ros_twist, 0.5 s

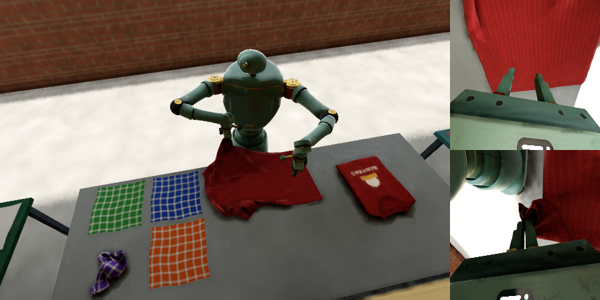R 337 -144 859, -20 -7 -98, 93 30 -21, 5. L 592 271 920, 0 1 -100, -100 1 0, 42. Base. Camera 1295 30 1955, -61 -12 -78, -14 99 -4

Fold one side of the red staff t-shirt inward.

right_twist: {linear: {x: -0.008, y: 0.035, z: -0.001}, angular: {x: -0.01, y: 0.00, z: 0.13}}
right_gripper: {position: 0.006}
left_twist: {linear: {x: 0.000, y: 0.000, z: 0.000}, angular: {x: 0.00, y: 0.00, z: 0.00}}
left_gripper: {position: 0.042}
cmd_vel: {linear: {x: 0.023, y: 0.005}, angular: {z: -0.128}}
